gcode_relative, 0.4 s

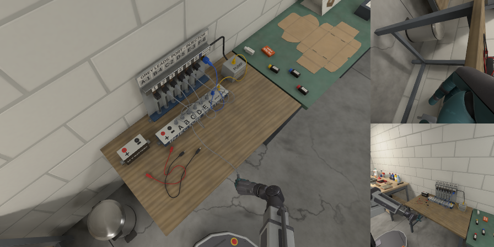R 466 -303 726, 54 -32 -78, 31 94 -17, 11, tips 15 26 122, 15 69 123, 7 36 86, -9 31 78, -18 32 70. Base. Camera 411 50 1949, 38 -20 -90, -50 -87 -2

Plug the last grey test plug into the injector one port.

G91 G1 X9.7 Y-3.5 Z-2.1 A-0.9 B-0.6 C0.0 S10.5
